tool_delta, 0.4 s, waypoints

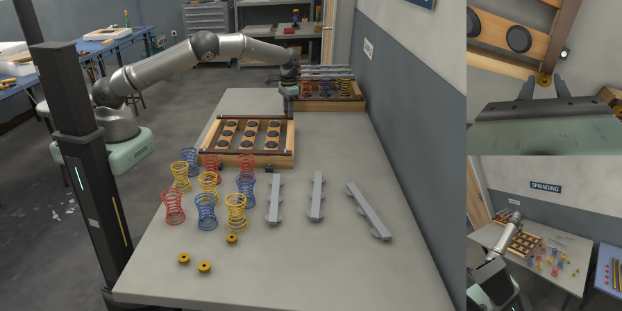R 196 549 1347, 0 100 0, -23 0 97, 39. Base. Camera 628, -3 48 88, 100 6 0

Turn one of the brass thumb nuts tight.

R500500500500500502483 B500500500
